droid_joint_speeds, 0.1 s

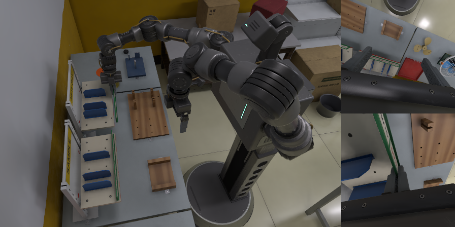R joints 79 53 -91 61 -74 13 16, 559 -487 201, 4 26 -96, -99 13 -1, 3. L joints 148 5 -113 113 -49 47 -157, 386 32 551, 0 0 -100, 0 100 0, 110. Torso joints 887. Base. Camera 612 548 1287, -22 -57 -79, -94 33 3

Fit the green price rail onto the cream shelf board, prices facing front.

[0.21, -0.38, -0.51, -0.68, 0.12, 0.42, -0.21, 1.00, 0.01, 0.01, -0.01, -0.01, 0.00, 0.02, -0.02, 0.00, -0.007, 0.000, 0.000, 0.00]
